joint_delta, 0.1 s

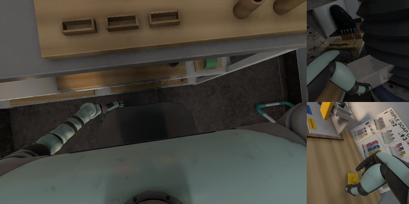R joints 77 105 -22 115 134 -86 37, 519 -298 958, 0 0 -100, 87 50 0, 25, tips 13 13 105, 13 66 105, 5 36 62. L joints 12 33 -44 68 116 -37 -68, 217 159 282, -39 -30 -87, -61 79 0, 46, tips 13 -11 105, 20 -69 105, 6 -70 105. Torso joints 59. Base. Head -8 66. Camera 245 -9 1092, -1 -6 -100, -13 -99 6

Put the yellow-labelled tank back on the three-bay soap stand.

Rt500500500m500500500 L513514512494518473508485t502472494i498515498m499514497
